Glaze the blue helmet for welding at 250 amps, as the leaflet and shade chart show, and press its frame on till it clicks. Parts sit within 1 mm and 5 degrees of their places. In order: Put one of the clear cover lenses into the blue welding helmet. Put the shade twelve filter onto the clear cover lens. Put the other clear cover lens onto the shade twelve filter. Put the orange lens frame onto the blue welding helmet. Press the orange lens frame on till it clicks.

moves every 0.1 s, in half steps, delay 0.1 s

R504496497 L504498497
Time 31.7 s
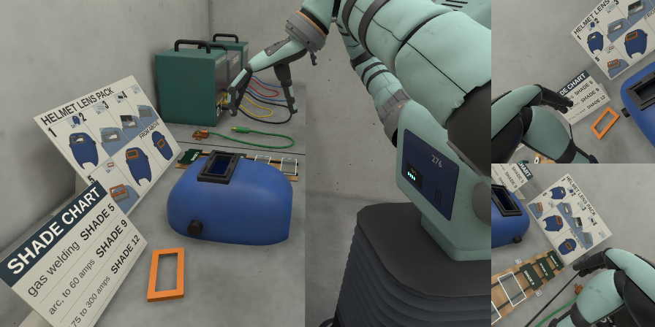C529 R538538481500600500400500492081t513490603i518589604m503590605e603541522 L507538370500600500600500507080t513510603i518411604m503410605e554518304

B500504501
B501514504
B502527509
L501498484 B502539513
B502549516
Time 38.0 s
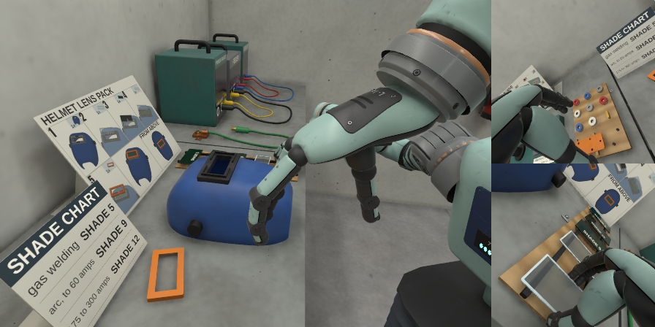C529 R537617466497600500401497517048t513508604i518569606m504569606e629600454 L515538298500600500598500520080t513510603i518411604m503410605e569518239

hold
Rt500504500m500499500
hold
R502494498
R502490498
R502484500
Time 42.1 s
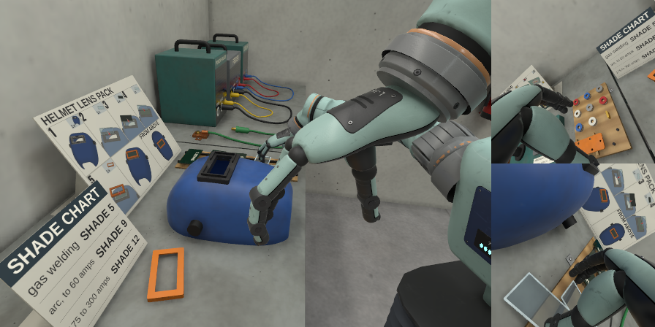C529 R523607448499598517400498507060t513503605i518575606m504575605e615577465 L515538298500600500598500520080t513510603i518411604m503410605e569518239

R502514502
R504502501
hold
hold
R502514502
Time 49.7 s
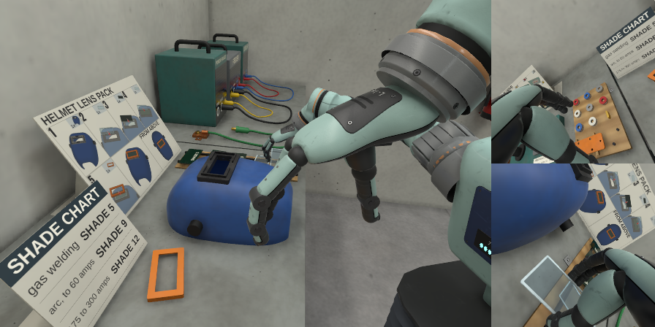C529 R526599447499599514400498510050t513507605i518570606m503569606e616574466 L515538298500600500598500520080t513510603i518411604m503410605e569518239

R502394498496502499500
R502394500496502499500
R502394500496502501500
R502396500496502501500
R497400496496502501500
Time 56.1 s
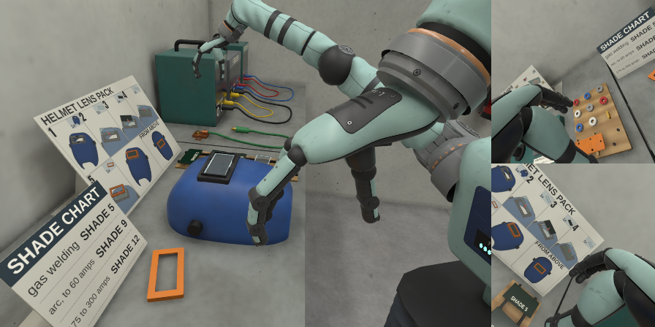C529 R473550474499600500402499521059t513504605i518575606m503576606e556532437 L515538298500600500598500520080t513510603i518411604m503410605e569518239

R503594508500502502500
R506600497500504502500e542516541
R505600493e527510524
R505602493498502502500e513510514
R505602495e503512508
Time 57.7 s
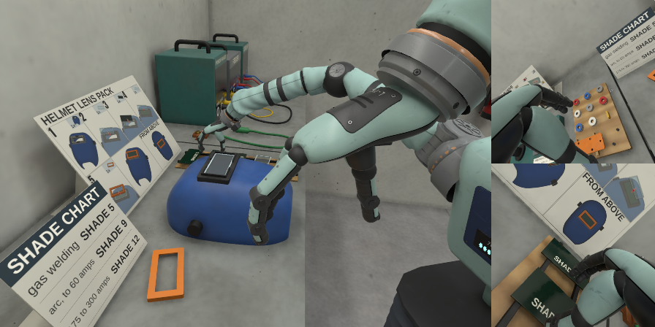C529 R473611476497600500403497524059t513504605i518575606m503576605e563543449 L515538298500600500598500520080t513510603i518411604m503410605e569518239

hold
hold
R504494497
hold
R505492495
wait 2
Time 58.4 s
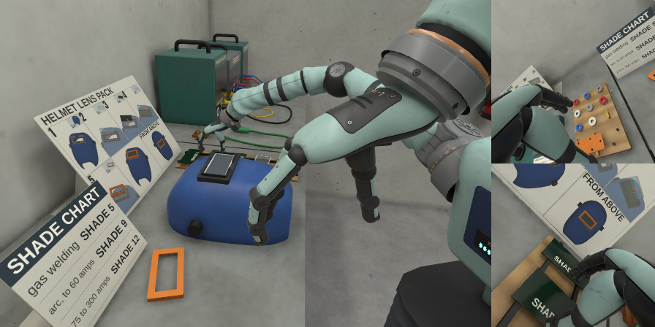C529 R473611476497600500403497524059t513504605i518575606m503576605e563543449 L515538298500600500598500520080t513510603i518411604m503410605e569518239

hold
R509502503
R513508506
R513514504
R508518501
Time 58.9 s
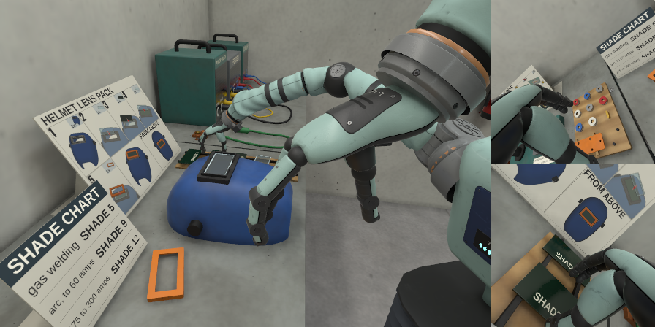C529 R474613477497600500403497524059t513504605i518575606m503576605e563543449 L515538298500600500598500520080t513510603i518411604m503410605e569518239

R504518497
R501512496
hold
hold
hold
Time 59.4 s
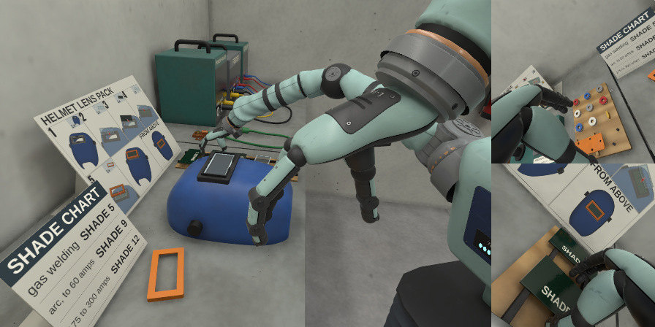C529 R474617477497600500403497524059t513504605i518575606m503576605e561544448 L515538298500600500598500520080t513510603i518411604m503410605e569518239

Rt500501500i500496500m500495500
hold
R504496497m500495500
Ri500496500m500495500
Rt500501500i500496500m500495500
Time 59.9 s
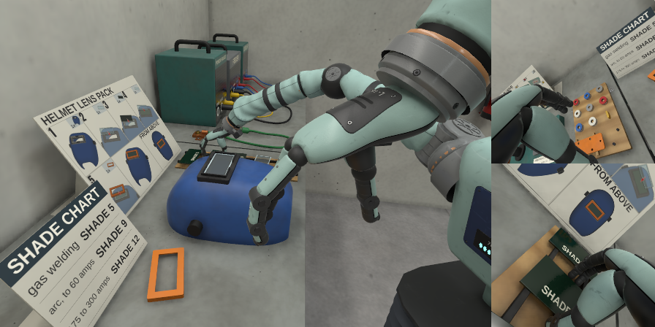C529 R474617477497600500403497524054t513505605i518571606m503571606e561544448 L515538298500600500598500520080t513510603i518411604m503410605e569518239

Ri500496500m500495500
Rt500502500i500496500m500495500
Rt500497500i500495500m500499500
Ri500495500
Ri500499500m500499500
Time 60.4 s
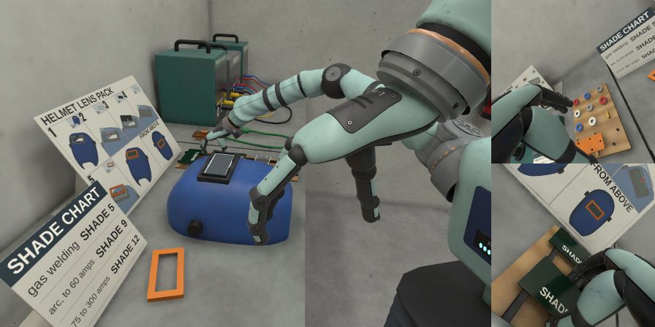C529 R474617477497600500403497524050t513503605i518565606m503566606e561544448 L515538298500600500598500520080t513510603i518411604m503410605e569518239

Rt500506500i500499499m500497499
Rt500505500i500498499
hold
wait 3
Rt500502500i500499500m500499500
Rt500500501i500500501m500500501
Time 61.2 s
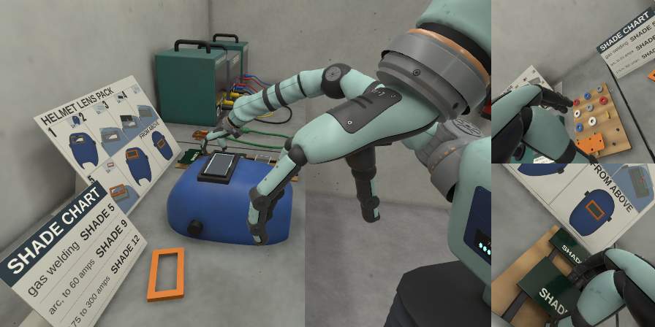C529 R474617477497600500403497524048t513503605i518564605m503564605e561544448 L515538298500600500598500520080t513510603i518411604m503410605e569518239

Rt500499500i500501500m500501500
Rt500498500i500502500m500502500
Rt500498500i500503500m500503500
Rt500497500i500503500m500503500
Ri500508500m500508500
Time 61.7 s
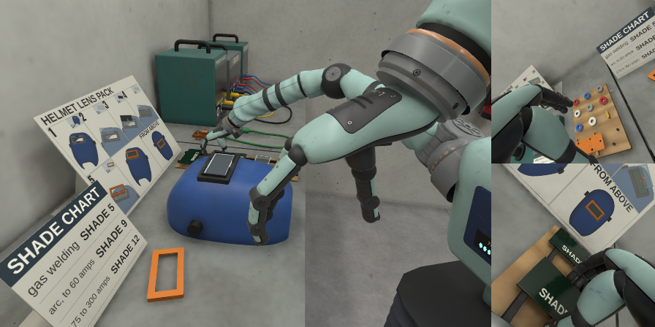C529 R474617477497600500403497524054t512501605i518567605m503567606e561544448 L515538298500600500598500520080t513510603i518411604m503410605e569518239

Rt500500499i500508500m500508500
Rt500502500
Rt500503500
Rt500503500
hold
hold
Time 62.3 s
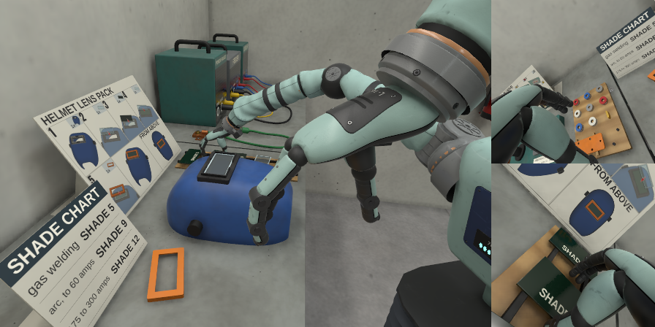C529 R474617477497600500403497524061t513502605i518575605m503575605e561544448 L515538298500600500598500520080t513510603i518411604m503410605e569518239

hold
hold
R508494497i500499500m500498500
R509494496t500503500i500496500m500495500
R508494497i500495500
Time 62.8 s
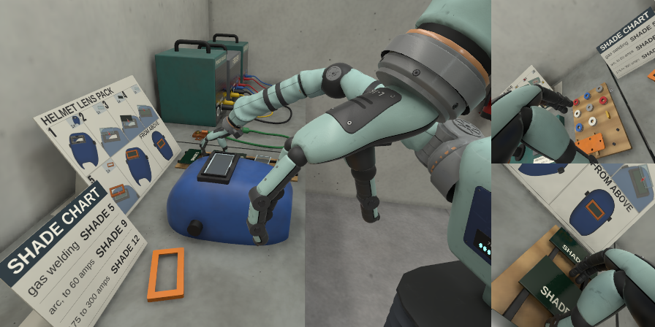C529 R475617477497600500403497524058t513503605i518575605m503574606e561543448 L515538298500600500598500520080t513510603i518411604m503410605e569518239

Rt500503500i500495500m500495500
Rt500503500i500495500m500495500
Rt500503500i500495500m500495500
Rt500503500i500495500m500495500
Rt500501500i500499500m500499500
Rt500505500i500498500
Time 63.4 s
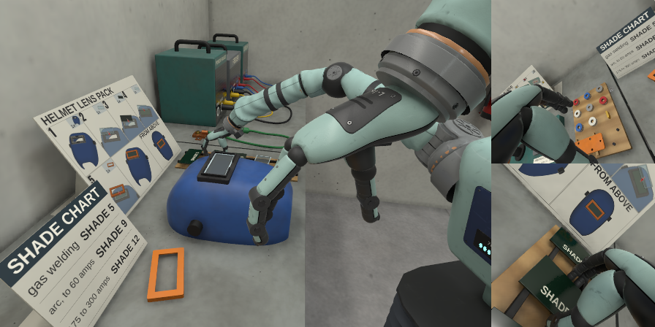C529 R475617477497600500403497524048t513506605i518567606m503567606e562543448 L515538298500600500598500520080t513510603i518411604m503410605e569518239

R506496497502500500500
R504494497m500498499
R504486497i500497500m500497499
R504478497
R503460495
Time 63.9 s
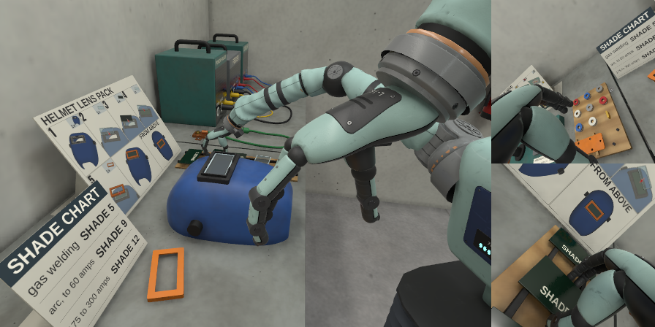C529 R475616477497600501403497524048t513507605i518567606m503567605e562542448 L515538298500600500598500520080t513510603i518411604m503410605e569518239

R504444491
R508430474
R511420457500498500500
R512422443500496500500
R514430432500496498500
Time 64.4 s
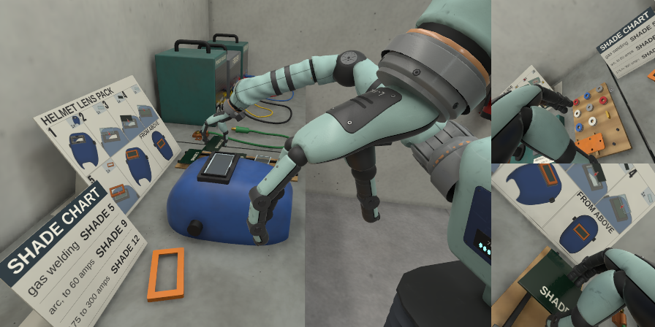C529 R476599471497600501403496523048t513507605i518567606m503567605e568536450 L515538298500600500598500520080t513510603i518411604m503410605e569518239

R515434424500496498500
R516438422500496500500e518464489
R516440420498496500500e512454477
R518444418498496498500
R517450416500494498500
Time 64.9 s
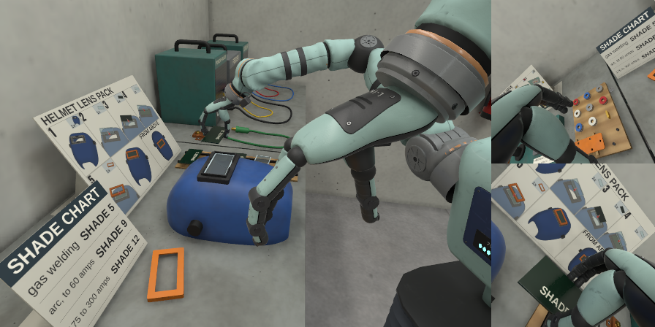C529 R478583450496600501402496520048t513507605i518567606m503567605e575527449 L515538298500600500598500520080t513510603i518411604m503410605e569518239

R517458414
R516470410498496498500
R516480408498496498500e495486485
R515492406500496500500e489502498
R516504410500496500500e483506497
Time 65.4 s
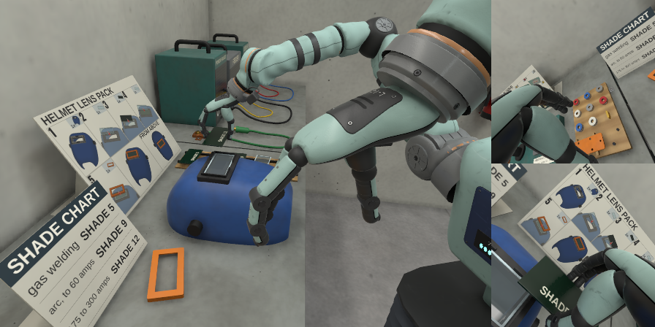C529 R482575425497600501401497516048t513507605i518567606m503567605e577516441 L515538298500600500598500520080t513510603i518411604m503410605e569518239

R516508418e480504491
R512508431e479502487
R509504450e483498487
R508502466e486500492
R507500482
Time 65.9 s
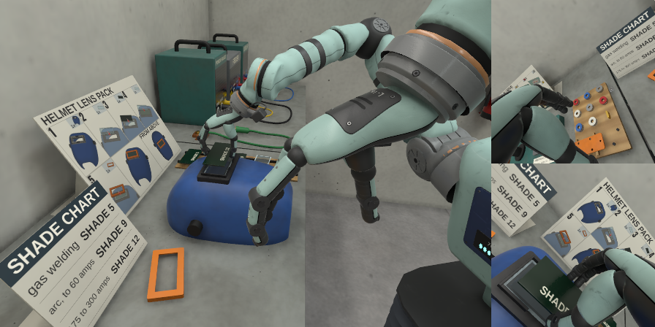C529 R484578407497600501401497515048t513507605i518567606m503567605e573516439 L515538298500600500598500520080t513510603i518411604m503410605e569518239

hold
hold
hold
hold
hold
hold
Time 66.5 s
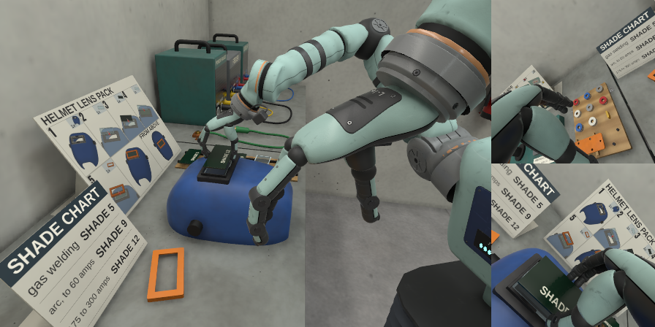C529 R485579406498600500401498515048t513507605i518567606m503567605e572517439 L515538298500600500598500520080t513510603i518411604m503410605e569518239

R502496500
hold
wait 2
R504508499496500499500
R504518499493500497500
R502516502495500497500
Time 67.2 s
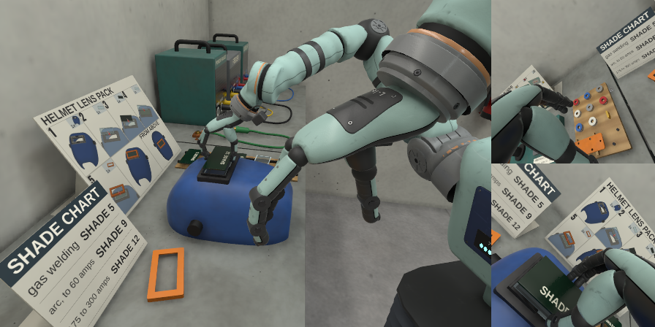C529 R485580406498600498401499515048t513507605i518567606m503567605e572517439 L515538298500600500598500520080t513510603i518411604m503410605e569518239

R502508500
R504502497
hold
hold
hold
hold
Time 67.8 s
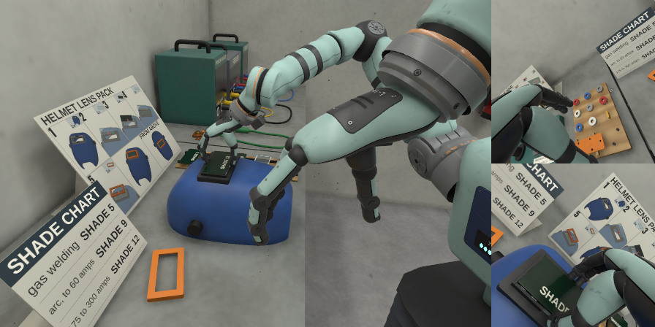C529 R484583406499600497401500515048t513507605i518567606m503567605e571518439 L515538298500600500598500520080t513510603i518411604m503410605e569518239

R502496502498500500500
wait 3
Rt500502500i500499500m500499500
Rt499500500i499500500m500499500
Rt500499500i500501500m500501500
Rt500498500i500502500m500502500
Rt500498500i500503500m500503500
Rt500497500i500503500m500504500
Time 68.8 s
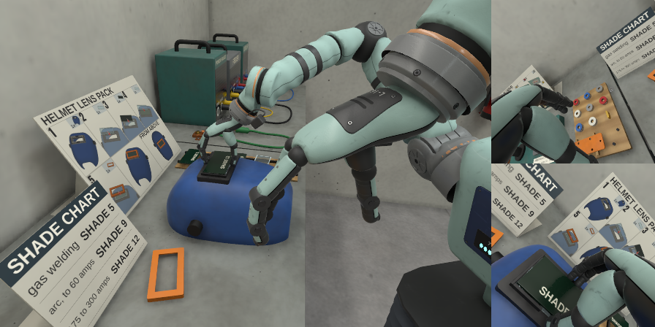C529 R484583406499600496401500515050t513505605i518568606m503568605e571519440 L515538298500600500598500520080t513510603i518411604m503410605e569518239

Ri500504500m500505500
Rt500499500
Rt500501500m500503500
hold
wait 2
R504486497i500503500m500502500
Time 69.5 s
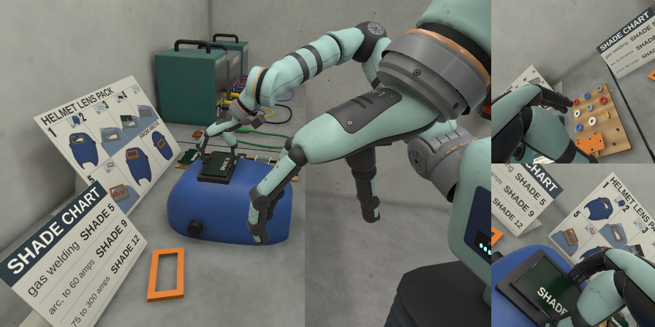C529 R484583406499600496401500515057t513503605i518573606m503573605e571519440 L515538298500600500598500520080t513510603i518411604m503410605e569518239

R506476501
R513466518
R521462537
R528468552500502500500
R531478561e530554554
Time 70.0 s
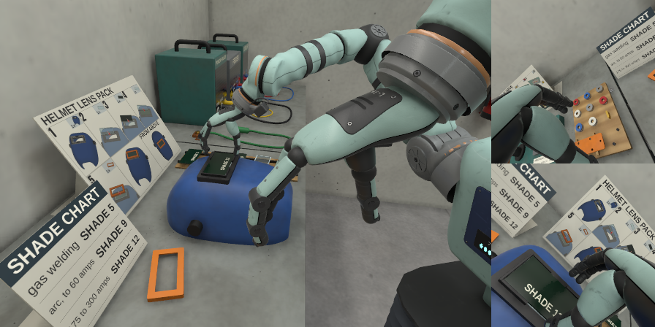C529 R486577410499600496401500515059t513504605i518575606m503575605e575521445 L515538298500600500598500520080t513510603i518411604m503410605e569518239

R531484561502500500500e538524532
R539478568504500499500
R547464581504502499500
R548452585502504500500e564472493
R544446584502504500500e550488497
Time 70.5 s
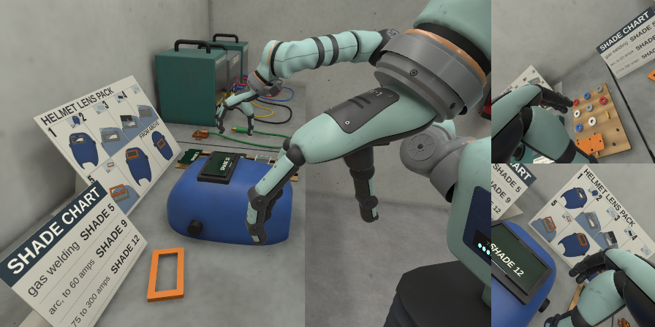C529 R495571429499600496401499515059t513504605i518576606m503575605e590522450 L515538298500600500598500520080t513510603i518411604m503410605e569518239

R539442582
R537438579502504500500e533500500
R538434574e526512510
R537432572504502499500e517520513
R540440574504504499500e509526517
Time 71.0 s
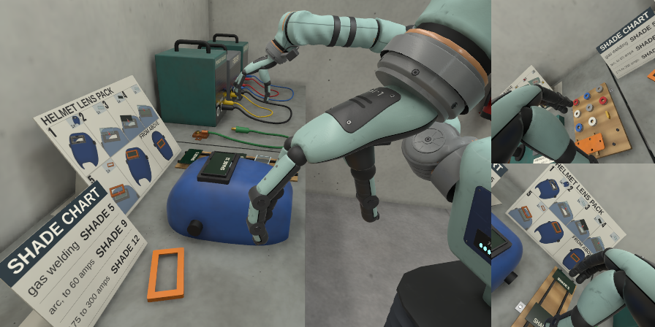C529 R505555451498600497402499518059t513504605i518576606m503575605e603521451 L515538298500600500598500520080t513510603i518411604m503410605e569518239

R540456576e508520513
R531504559502504500500e515512505
R521556539
R511584516504502501500
R505594503
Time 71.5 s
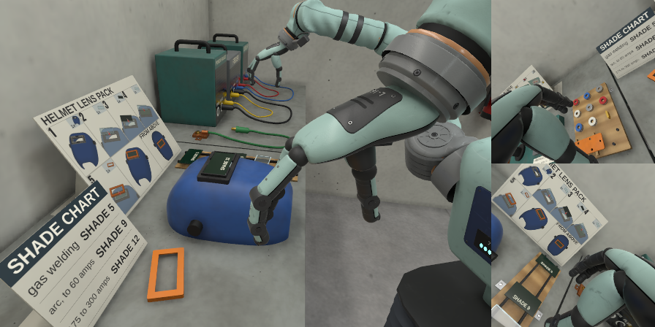C529 R514553469498600498402498521059t513504605i518576606m503575605e608526453 L515538298500600500598500520080t513510603i518411604m503410605e569518239

R504596499502502500500
R504596497500504500500
R504598497
R504598499502502502500
R504598499
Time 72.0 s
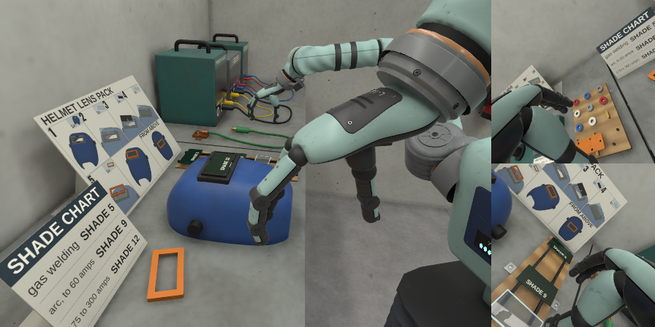C529 R514581469498600500403498523059t513504605i518576606m503575605e610527454 L515538298500600500598500520080t513510603i518411604m503410605e569518239

R504596497
R502584498
R502566500
R504546499
R504528499
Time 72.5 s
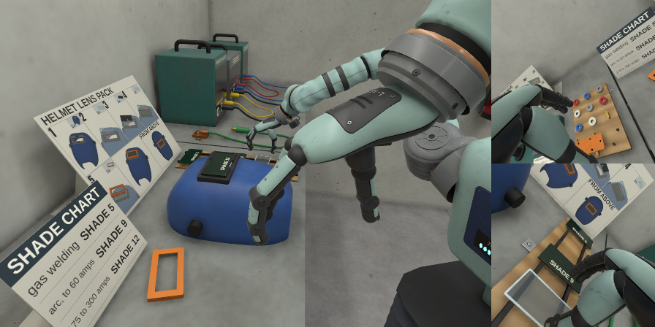C529 R514607469497600501403497523059t513504605i518576606m503575605e603529455 L515538298500600500598500520080t513510603i518411604m503410605e569518239

R504512497
hold
R502496500
hold
R502498500
R500514498
